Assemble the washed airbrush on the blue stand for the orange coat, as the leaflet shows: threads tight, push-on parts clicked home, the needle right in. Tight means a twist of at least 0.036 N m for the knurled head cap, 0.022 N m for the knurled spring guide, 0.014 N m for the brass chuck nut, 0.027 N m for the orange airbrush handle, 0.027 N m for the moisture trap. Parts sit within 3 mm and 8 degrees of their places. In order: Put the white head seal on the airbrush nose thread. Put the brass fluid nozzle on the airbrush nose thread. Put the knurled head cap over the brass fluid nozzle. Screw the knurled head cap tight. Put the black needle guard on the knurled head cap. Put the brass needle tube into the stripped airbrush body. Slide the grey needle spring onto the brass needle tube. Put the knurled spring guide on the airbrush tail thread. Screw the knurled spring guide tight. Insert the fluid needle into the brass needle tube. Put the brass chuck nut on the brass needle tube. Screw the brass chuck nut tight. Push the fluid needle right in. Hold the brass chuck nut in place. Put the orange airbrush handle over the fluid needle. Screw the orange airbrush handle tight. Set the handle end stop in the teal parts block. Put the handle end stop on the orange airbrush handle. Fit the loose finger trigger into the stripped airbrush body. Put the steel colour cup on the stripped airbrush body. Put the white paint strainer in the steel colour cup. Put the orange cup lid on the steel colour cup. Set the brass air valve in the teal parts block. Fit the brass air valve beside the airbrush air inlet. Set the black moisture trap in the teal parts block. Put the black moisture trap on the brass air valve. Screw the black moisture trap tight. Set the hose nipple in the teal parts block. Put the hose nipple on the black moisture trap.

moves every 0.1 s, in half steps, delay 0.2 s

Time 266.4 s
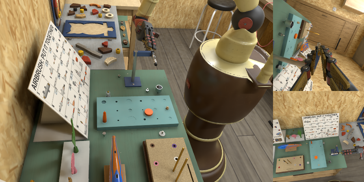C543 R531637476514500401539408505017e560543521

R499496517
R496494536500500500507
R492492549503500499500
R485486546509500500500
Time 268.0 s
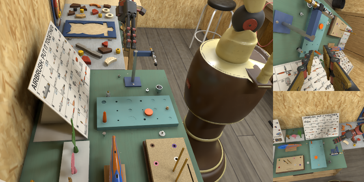C543 R504626456510567426544430443025e575512491

R472534399533502504500
R472536399531502504500
R474538400531504504500
R474536400531502505500
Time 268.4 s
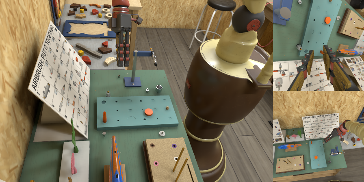C543 R498633434507583445545448427025e575510477

R478538401531502505500
R475538402532502506500
R476538409533504504500
R478534419533502504500
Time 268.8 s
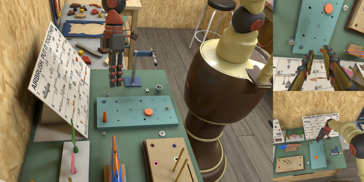C543 R492640413505594465545467417025e571514462

R484532435533502504500
R487528452533502504500
R494526475524502505500
R499524493512502503500
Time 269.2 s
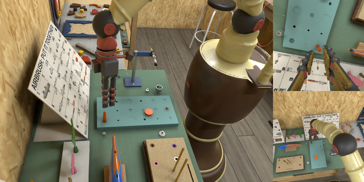C543 R487647398502599485544486411025e565522445

R503516504
hold
hold
hold
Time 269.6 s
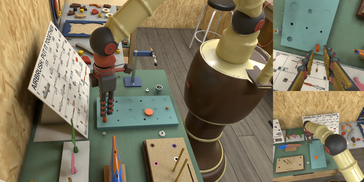C543 R486654393500600500543500410025e563527438

R502496501502500501500
hold
hold
hold
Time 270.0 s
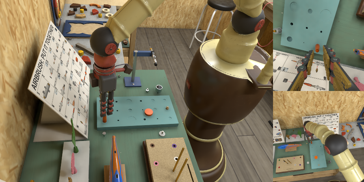C543 R486654393500600500543500410025e563527438

hold
R503496504
R502496505
R502496505
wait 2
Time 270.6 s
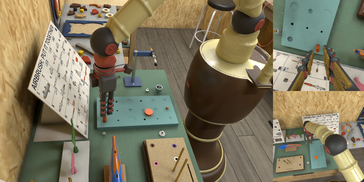C543 R486654393500600501543501410025e563527438

R502514505498500499500
R501532507
R503550508498500499500
R500552504
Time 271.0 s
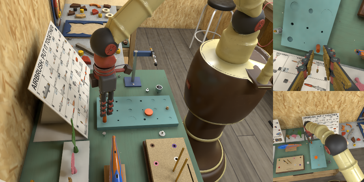C543 R486656393500600500543500410025e563527438

R503546504
R504534502
R504518502
hold
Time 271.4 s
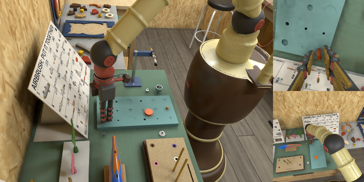C543 R486666394500600500543499410025e559533437

R501496503
R501496503499500502485
hold
hold
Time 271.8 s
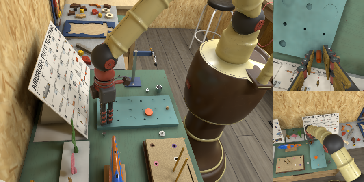C543 R486668394500600499543500410025e559534436

hold
hold
hold
hold
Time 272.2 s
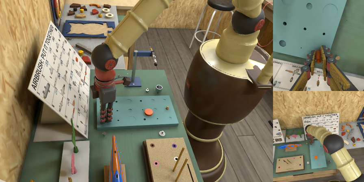C543 R486668394499600499543500410013e559534436

R504496502500500500496
hold
hold
R501496503
hold
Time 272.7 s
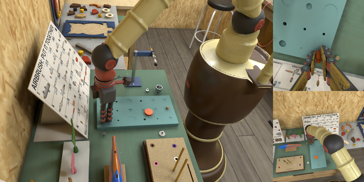C543 R486668394500600499543500410013e559534436

hold
hold
R501476503
R502458505
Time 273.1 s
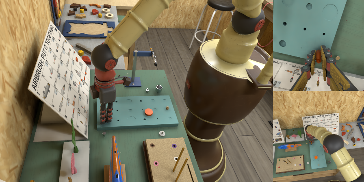C543 R486668394500600499543500410013e559534436

R503444521496500498500
R507446545493500497500
R507450576483498499500
R507456598476494500500
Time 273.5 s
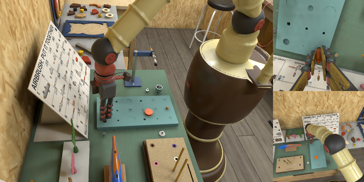C543 R486662395500600499543499410013e561530438

R510462611466490502500
R512468612463488503500
R512474612459486503500
R513478610456486504500
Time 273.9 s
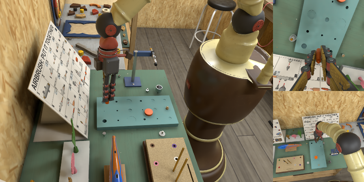C543 R487653413500598482546484413013e565520454

R517482610454484505500
R524484610453484507500
R528486610449484509500
R533484608447484510500
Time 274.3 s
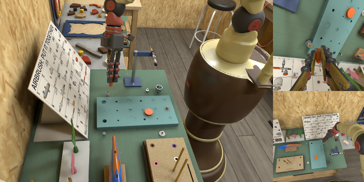C543 R489649435500589454555461426013e567517474

R541486605447482509500
R547486602447482509500
R556486597447482509500
R564484594449484509500
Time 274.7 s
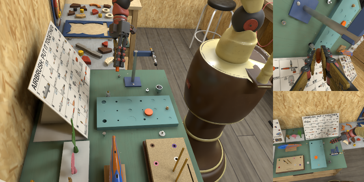C543 R495646457501567425565443450013e565523494

R570480590451484510500
R576478584453484511500
R579476577455484512500
R579476568457486511500
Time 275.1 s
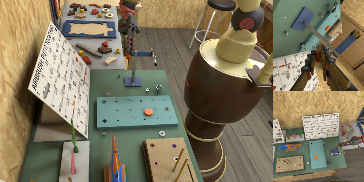C543 R507643477506537407573435479013e562535513

R575476553464488512500
R565478535469490514500
R546484506479492512500
R528490482488494507500
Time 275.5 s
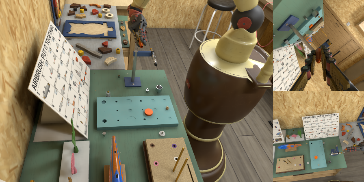C543 R522638492511510401580440503013e562544527

R514496475
hold
R504498497
hold
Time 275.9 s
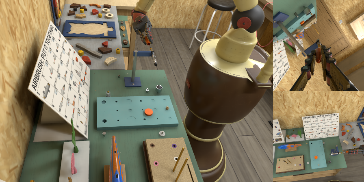C543 R528636491514500401583446512013e563547528

hold
hold
hold
R503498493499500502500
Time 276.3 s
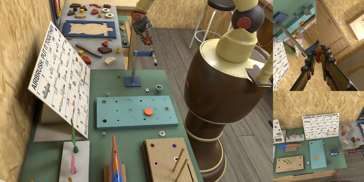C543 R528636491514500401583446512013e563547528

R503498493
hold
hold
hold
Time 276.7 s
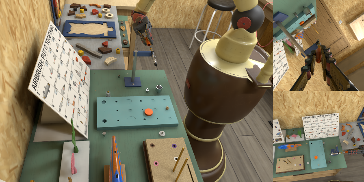C543 R528637490514500401584446512013e562547528

R504496495
R508496493500502500500
R507496490
R507496490
R502496490
R502498492
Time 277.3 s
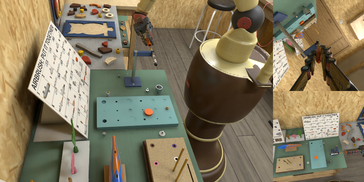C543 R529637489513500401584446511013e563546528

R503498493
R503498493
R504496491
R503496488
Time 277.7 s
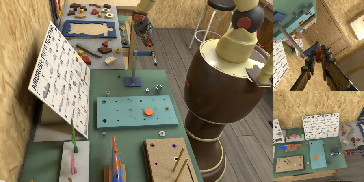C543 R529637488513500401584446512013e563546527

R504496486
R505498485
R504498486
R504498486
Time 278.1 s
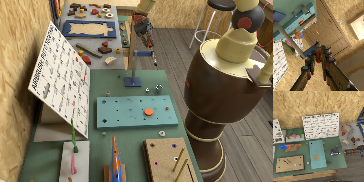C543 R529636486513500401584446512013e563545526

R504496486
R505496485
R504496486
R504498486
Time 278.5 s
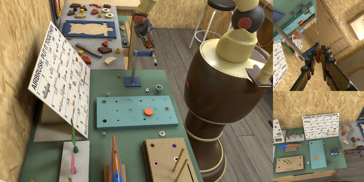C543 R530637483514500401584446512013e563545525

R504498486
R502496486
R502496486
R504496486
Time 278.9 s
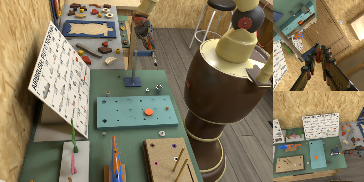C543 R530637481513500401584446512013e563544523

R504498486
R504498486
R503496499
R501496503
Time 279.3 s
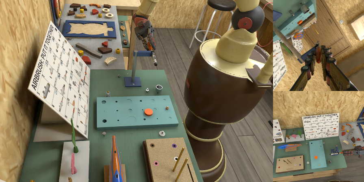C543 R530637478513500401584446512013e562544522

hold
hold
hold
hold
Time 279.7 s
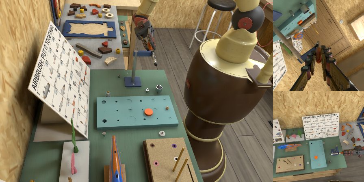C543 R530637479514500401584446512013e562544522

hold
R502496501
hold
R504498502
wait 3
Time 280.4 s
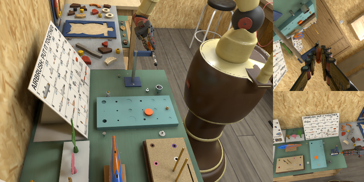C543 R530637479513500401584446512013e562544522

hold
R503496493
R503496488
R503498488
R502498501
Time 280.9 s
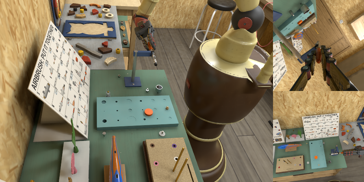C543 R530637479513500401584446511013e562544522

hold
hold
hold
hold
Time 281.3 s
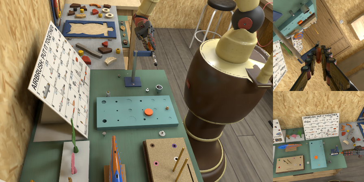C543 R530637479513500401584446512013e562544522

hold
R503496499
R502496501
hold
R502498501
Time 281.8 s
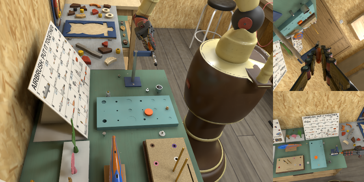C543 R530637479513500401584446512013e562544522

hold
hold
hold
R503496495
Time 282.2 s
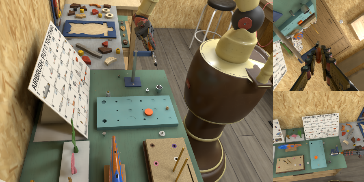C543 R530637479513500401584446512013e562544522

R502496490
R503498488
R503498488
R504498491
R503496493
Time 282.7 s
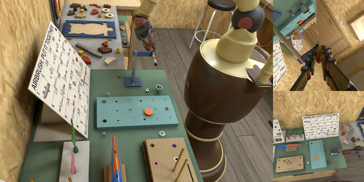C543 R530637478514500401584446512013e562544522

R503496493
R503496493
R503498493
R503498493
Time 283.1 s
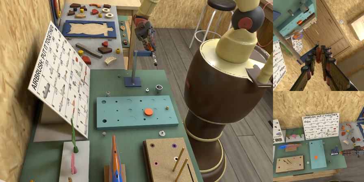C543 R530637477513500401584446512013e562544521

R502496492
R502496492
R502498496
hold
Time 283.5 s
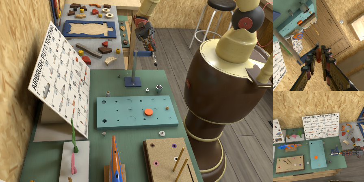C543 R531637476513500401584446511013e562543520

hold
hold
hold
R502496496
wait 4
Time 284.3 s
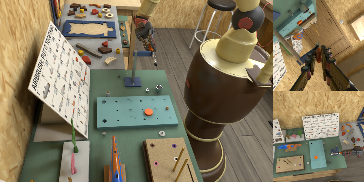C543 R531637476513500401584446511013e562543520

R504496497507500457500
R504496497513500411500
R504496497515500388500
R504496497513500387500
R504496497515502388500
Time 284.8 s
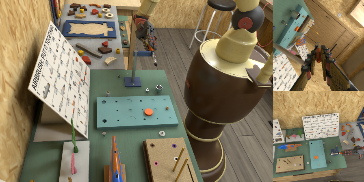C543 R531637476513500401557418507013e562542521

R504496497515502388500
R504496497515500388500
R504496497513500387500
R504496497513500387500
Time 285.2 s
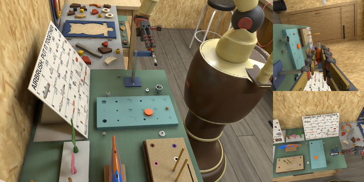C543 R531637476513501401492400498013e560541522

R504494497513500387500
R504494497515500388500
R502494496515500388500
R502494496514500390500
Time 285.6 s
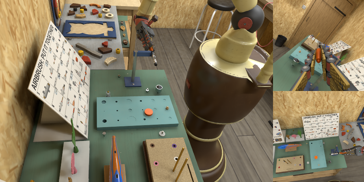C543 R531637476513500401417445489013e558540523

R502494496513502387500
R502494496513502387500
R502494496513502387500
R502496496515500388500
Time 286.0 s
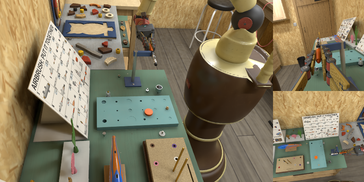C543 R531637476513500401403521487013e557540524

R502496496515500388500
R502496496515502388500
R502496496515502388500
R502496496515500388500
